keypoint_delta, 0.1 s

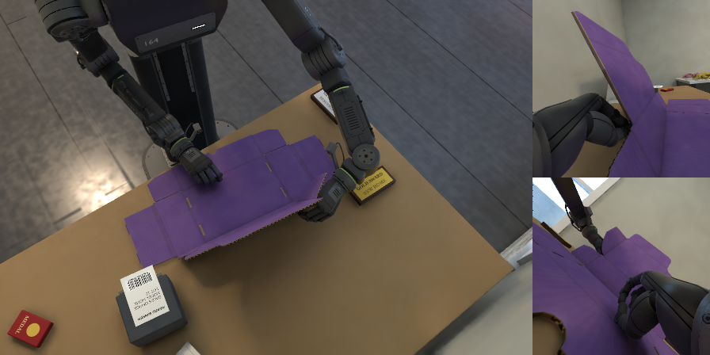R -123 1026 527, 47 73 -50, 50 -69 -53, 0, tips 14 37 87, 18 46 88, 5 37 57, -9 35 51, -18 33 47. L 93 975 430, -72 68 -14, 26 44 86, 0, tips 12 -40 102, 21 -40 105, 4 -42 105, -11 -42 102, -23 -44 92. Base. Camera 1038, 1 88 47, 100 -1 0

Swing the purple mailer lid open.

R500512498499501502504495498t500492502i500502503m500500500r500500500l500500500 L500501499502502504499498497t501501501i497501500m500501500r500500500l500500500 B500500500
